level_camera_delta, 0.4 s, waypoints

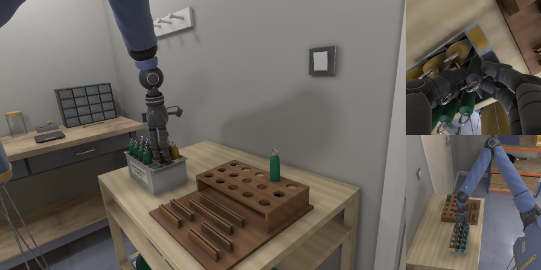R -168 298 828, 0 100 7, 1 7 -100, 23, tips 0 -23 176, 15 22 178, -15 22 178. Base. Camera 432, -3 28 96, 100 10 0

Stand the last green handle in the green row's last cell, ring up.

R500490500500500500504t500498501i500502500m500502500 B500500500
